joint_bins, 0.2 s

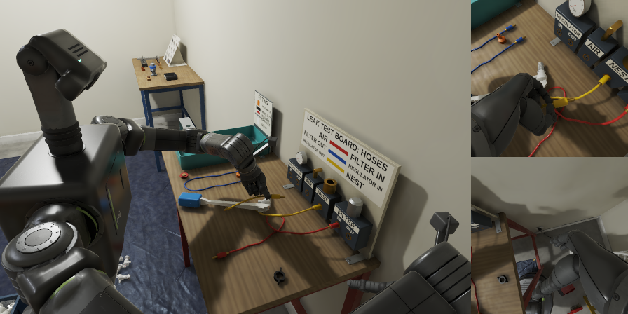R joints 90 50 -73 66 96 -87 56, 571 -305 1053, -30 62 -72, 74 -32 -59, 96, tips 15 -12 123, 21 106 124, 4 106 125, -13 107 122, -28 104 102. L joints 64 34 -61 114 46 -107 155, 495 126 959, 36 -49 -80, -18 -87 45, 0, tips 19 -38 106, 19 -50 108, 7 -45 63, -10 -43 56, -22 -42 51. Torso joints 304. Base. Camera 258 -570 1549, 15 85 -51, 98 -18 0

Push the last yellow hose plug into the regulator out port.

128 128 128 128 128 128 128 255 128 128 128 128 128 128 128 128 128 128 128 128 128 128 128 123 137 144 100 147 137 136 0 128 126 127 128 129 126 128 128 128 128 128 128 128 128 128 128 128 128 128
